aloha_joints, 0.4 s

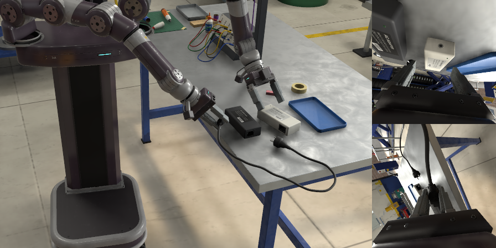R joints -55 81 0 52 -94 -17 -10, 403 419 78, 16 72 -67, -16 -65 -74, 27. L joints 76 52 23 91 -67 -38 20, 296 630 68, 65 28 -71, -41 91 -1, 88. Torso joints 752. Camera 1734 -12 955, -82 19 -54, 22 98 2
[1.335, 0.905, 0.402, 1.585, -1.175, -0.661, 0.343, 0.94, -0.964, 1.418, -0.006, 0.913, -1.644, -0.289, -0.178, 0.28, 0.752]

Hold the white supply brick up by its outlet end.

[1.325, 1.017, 0.411, 1.486, -1.129, -0.665, 0.309, 0.94, -0.964, 1.416, -0.002, 0.912, -1.637, -0.289, -0.186, 0.18, 0.752]
